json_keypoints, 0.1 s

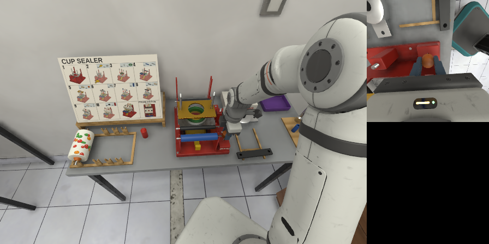R 414 277 114, 1 0 -100, -77 -64 -1, 30. Base. Head 36 53. Camera -17 193 736, 48 35 -80, 59 -81 0
{"arm": {"points": [412.8, 276.5, 234.0, 433.0, 292.7, 114.3, 394.8, 261.1, 113.8]}, "base": [0.0, 0.0, 0.000], "head": [0.633, 0.933]}

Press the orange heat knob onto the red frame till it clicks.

{"arm": {"points": [411.4, 277.1, 230.8, 427.4, 289.4, 110.9, 397.9, 265.1, 110.6]}, "base": [-0.2, 0.0, 0.000]}
